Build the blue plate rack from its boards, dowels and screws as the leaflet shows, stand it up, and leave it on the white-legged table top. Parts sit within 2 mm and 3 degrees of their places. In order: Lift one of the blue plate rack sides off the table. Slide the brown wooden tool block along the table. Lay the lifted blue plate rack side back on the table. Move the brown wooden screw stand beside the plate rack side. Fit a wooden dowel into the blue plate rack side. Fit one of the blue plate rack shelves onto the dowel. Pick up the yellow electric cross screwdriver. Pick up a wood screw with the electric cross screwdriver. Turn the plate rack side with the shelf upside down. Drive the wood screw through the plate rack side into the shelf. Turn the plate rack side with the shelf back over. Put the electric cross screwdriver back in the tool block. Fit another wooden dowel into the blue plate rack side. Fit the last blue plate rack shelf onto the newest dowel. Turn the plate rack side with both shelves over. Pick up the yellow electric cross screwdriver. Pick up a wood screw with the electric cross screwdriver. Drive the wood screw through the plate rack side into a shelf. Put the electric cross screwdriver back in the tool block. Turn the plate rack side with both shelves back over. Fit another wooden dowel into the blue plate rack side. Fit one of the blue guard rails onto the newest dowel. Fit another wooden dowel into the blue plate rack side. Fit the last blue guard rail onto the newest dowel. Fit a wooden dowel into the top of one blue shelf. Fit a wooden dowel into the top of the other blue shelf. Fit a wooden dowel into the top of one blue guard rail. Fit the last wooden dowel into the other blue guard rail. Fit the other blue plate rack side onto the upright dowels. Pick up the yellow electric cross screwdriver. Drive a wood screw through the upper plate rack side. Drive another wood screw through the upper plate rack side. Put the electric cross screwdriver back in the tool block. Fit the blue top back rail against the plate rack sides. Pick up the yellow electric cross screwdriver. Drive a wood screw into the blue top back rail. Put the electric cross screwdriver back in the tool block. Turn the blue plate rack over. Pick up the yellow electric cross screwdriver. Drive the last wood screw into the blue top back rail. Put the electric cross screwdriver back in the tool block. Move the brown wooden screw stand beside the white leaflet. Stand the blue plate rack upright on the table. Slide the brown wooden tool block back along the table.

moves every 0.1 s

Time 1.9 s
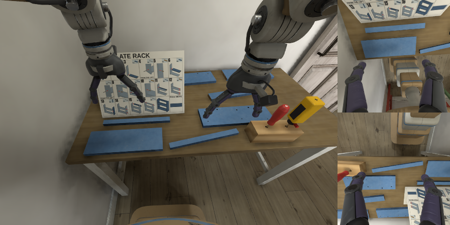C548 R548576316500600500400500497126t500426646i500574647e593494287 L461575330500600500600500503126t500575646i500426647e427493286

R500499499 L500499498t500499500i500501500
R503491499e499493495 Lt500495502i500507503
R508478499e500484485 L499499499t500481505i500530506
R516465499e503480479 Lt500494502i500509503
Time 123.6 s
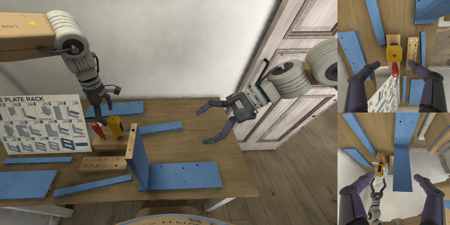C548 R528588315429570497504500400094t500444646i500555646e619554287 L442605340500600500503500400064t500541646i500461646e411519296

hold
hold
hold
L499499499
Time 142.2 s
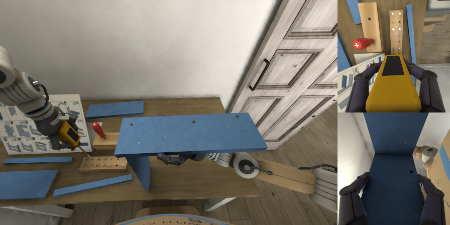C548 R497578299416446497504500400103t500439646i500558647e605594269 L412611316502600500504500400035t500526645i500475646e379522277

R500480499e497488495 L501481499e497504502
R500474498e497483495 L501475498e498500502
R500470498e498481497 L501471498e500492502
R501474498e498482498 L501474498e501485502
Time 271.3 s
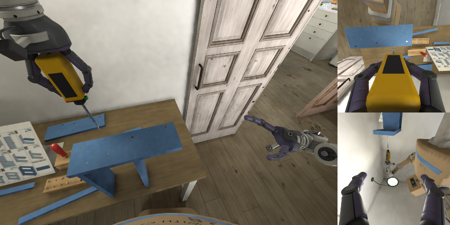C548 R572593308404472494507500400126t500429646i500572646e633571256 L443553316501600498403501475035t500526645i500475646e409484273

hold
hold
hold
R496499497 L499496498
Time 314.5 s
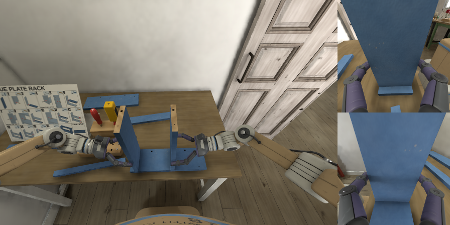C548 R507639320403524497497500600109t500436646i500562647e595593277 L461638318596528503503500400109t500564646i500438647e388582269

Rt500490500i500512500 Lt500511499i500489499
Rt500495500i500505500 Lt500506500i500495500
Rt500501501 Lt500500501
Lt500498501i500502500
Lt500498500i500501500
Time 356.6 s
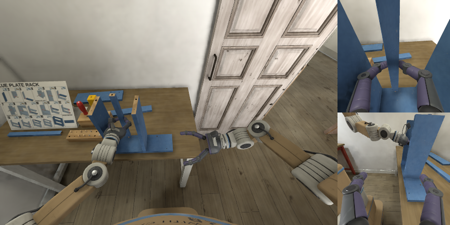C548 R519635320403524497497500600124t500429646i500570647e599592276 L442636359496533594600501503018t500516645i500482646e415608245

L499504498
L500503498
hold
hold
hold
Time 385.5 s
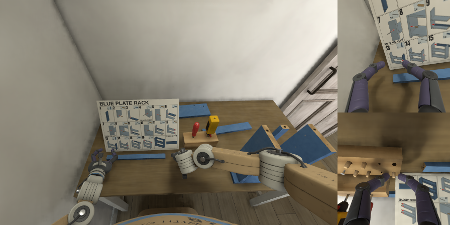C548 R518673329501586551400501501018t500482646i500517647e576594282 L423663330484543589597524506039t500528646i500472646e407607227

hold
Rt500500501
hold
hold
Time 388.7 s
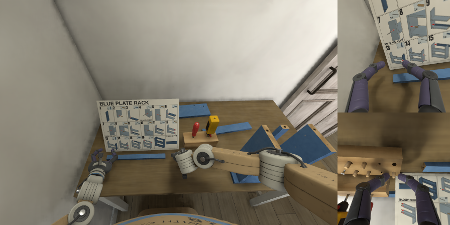C548 R518673329501586551400501501018t500483646i500517647e576594282 L423663330484543589597524506039t500528646i500472646e407607227

hold
Rt500506500i500499500
Rt500506500i500501500
Rt500506500
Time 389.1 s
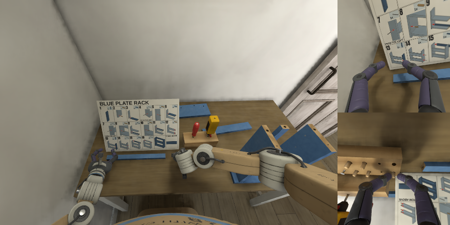C548 R518672329501586551400501501011t500488647i500516647e576594282 L423663330484543589597524506039t500528646i500472646e407607227

Rt500506500
Rt500502499i500497499
Rt500506497i500489496
Rt500507496i500487495
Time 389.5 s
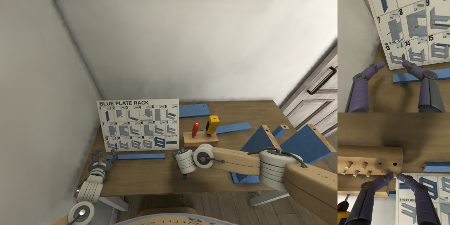C548 R518673329501586551400501501005t500492646i500514646e576594282 L423663330484543589597525506039t500528646i500472646e407607227

Rt500508496i500488495
Rt500508496
Rt500509496i500487495
Rt500510496i500486495
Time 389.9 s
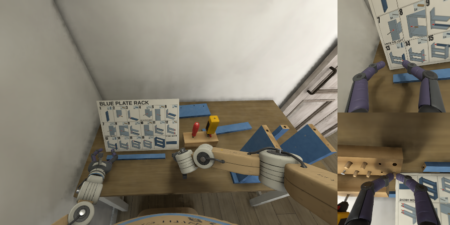C548 R518673329501586551400501501003t500493645i500512645e576594282 L423663330484543589597524506039t500528646i500472646e407607227

R500499499t500510495i500485494
Rt500511495i500484493
Rt500513494i500483492
hold
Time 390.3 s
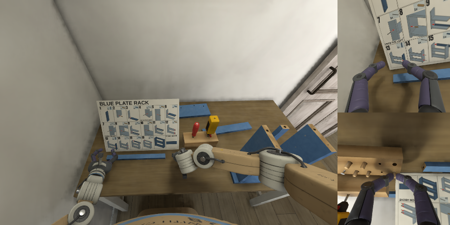C548 R518673329501586551400501501002t500493645i500512646e576594282 L423663330484543589597525506039t500528646i500472646e407607226

hold
hold
hold
Rt500512495i500484493
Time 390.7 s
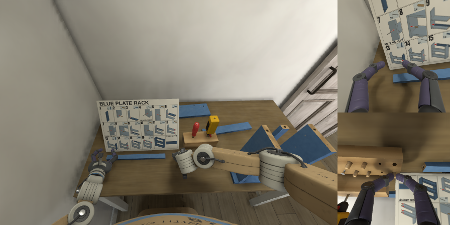C548 R518673329501586550400501501002t500493645i500512646e576594282 L423663330484543589597525506039t500528646i500472646e407607226

Rt500513494i500482492
hold
hold
hold
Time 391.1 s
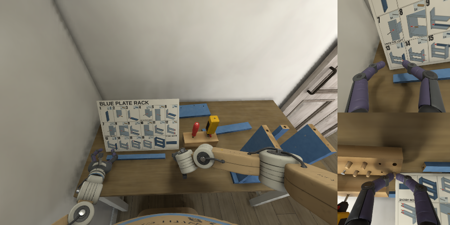C548 R518673329501586550400501501002t500493646i500512646e576594282 L423663330484543589597525506039t500528646i500472646e407607226

hold
hold
hold
hold
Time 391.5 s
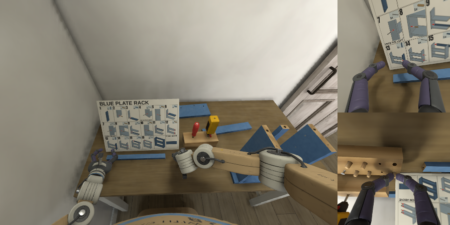C548 R518673329501586550400501501002t500493646i500512646e576594282 L423663330484543589597524506039t500528646i500472646e407607226

hold
hold
hold
hold
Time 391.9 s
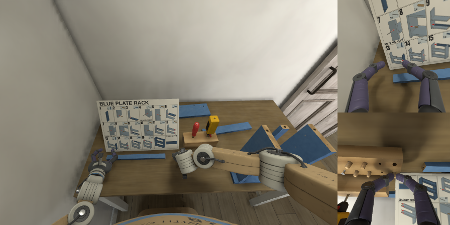C548 R518673329501586550400501501002t500493646i500512646e576594282 L423663330484543589597524506039t500528646i500472646e407607227

hold
hold
hold
hold
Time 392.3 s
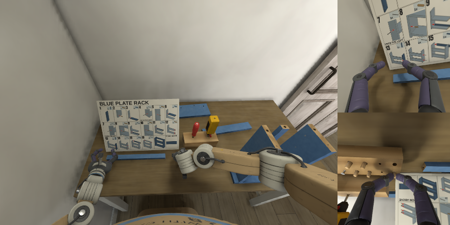C548 R518673329501586550400501501002t500493646i500512646e576594282 L423663330484543589597524506039t500528646i500472646e407607227

hold
hold
hold
hold
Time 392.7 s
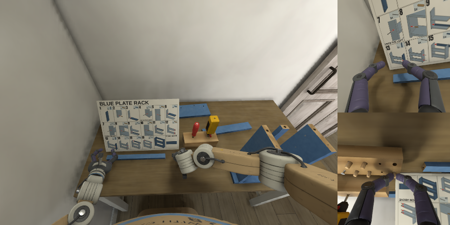C548 R518673329501586550400501501002t500493646i500512646e576594282 L423663330484543589597524506039t500528646i500472646e407607227

hold
hold
hold
hold
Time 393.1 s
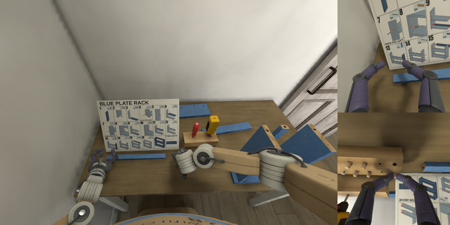C548 R518673329501586550400501501002t500493645i500512646e576594282 L423663330484543589597524506039t500528646i500472646e407607227

hold
hold
hold
hold
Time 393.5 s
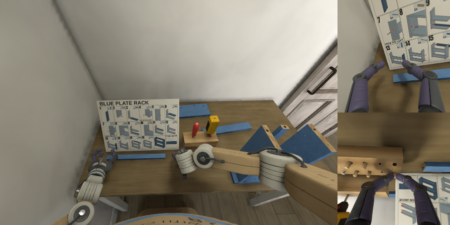C548 R518673329501586550400501501002t500493645i500512646e576594282 L423663330484543589597524506039t500528646i500472646e407607227

hold
hold
hold
hold
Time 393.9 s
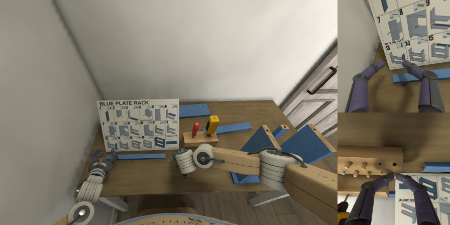C548 R518673329501586550400501501002t500493645i500512646e576594282 L423663330484543589597524506039t500528646i500472646e407607227

hold
hold
hold
hold
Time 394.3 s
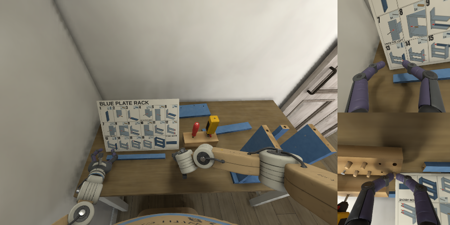C548 R518673329501586550400501501002t500493645i500512646e576594282 L423663330484543589597524506039t500528646i500472646e407607227

hold
hold
hold
hold
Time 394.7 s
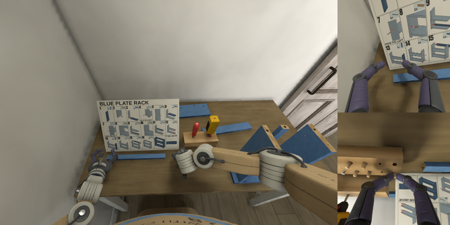C548 R518673329501586550400501501002t500493645i500512646e576594282 L423663330484543589597524506039t500528646i500472646e407607227

hold
hold
hold
hold
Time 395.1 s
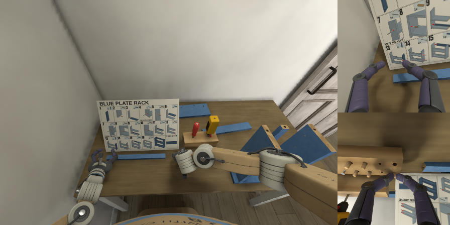C548 R518673329501586550400501501002t500493645i500512646e576594282 L423663330484543589597524506039t500528646i500472646e407607227

hold
hold
hold
hold
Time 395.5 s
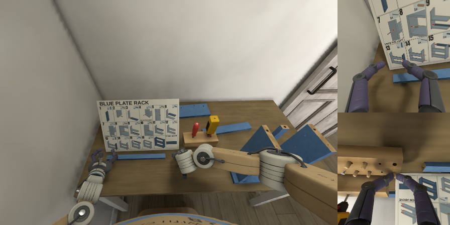C548 R518673329501586550400501501002t500493645i500512646e576594282 L423663330484543589597524506039t500528646i500472646e407607227

hold
hold
hold
hold
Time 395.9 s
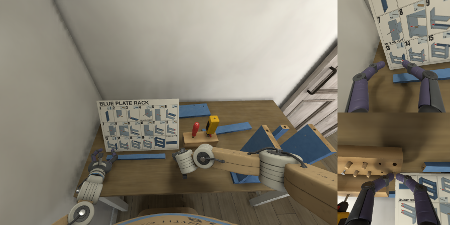C548 R518673329501586550400501501002t500493645i500512646e576594282 L423663330484543589597524506039t500528646i500472646e407607227

hold
hold
hold
hold
